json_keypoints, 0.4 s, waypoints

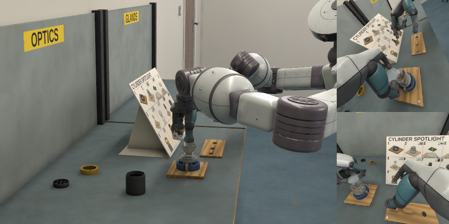R 623 56 146, 0 55 -83, 100 1 0, 48, tips 21 11 153, 21 104 155, 8 55 93. L 640 267 112, 4 -4 -100, -61 79 -6, 27, tips 25 -26 133, 25 -91 135, 9 -56 79. Base. Camera 149 1928 600, 30 -93 -22, -95 -31 1
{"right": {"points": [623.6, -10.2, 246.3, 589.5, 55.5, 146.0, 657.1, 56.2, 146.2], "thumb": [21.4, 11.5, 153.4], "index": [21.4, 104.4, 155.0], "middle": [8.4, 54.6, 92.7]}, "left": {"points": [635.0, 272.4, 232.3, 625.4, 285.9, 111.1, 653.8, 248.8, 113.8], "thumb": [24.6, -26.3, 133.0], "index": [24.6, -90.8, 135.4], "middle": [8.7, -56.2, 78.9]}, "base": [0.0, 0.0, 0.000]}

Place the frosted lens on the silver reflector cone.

{"right": {"points": [623.5, -13.4, 243.9, 589.8, 51.7, 143.0, 657.9, 52.1, 143.5], "thumb": [21.5, 11.0, 153.4], "index": [21.2, 103.9, 155.0], "middle": [8.4, 54.6, 92.8]}, "left": {"points": [619.9, 263.2, 222.2, 614.1, 269.5, 101.5, 633.7, 244.3, 103.5], "thumb": [25.3, -30.3, 132.1], "index": [24.9, -85.8, 134.5], "middle": [8.7, -56.3, 78.9]}, "base": [0.2, -0.1, 0.000]}
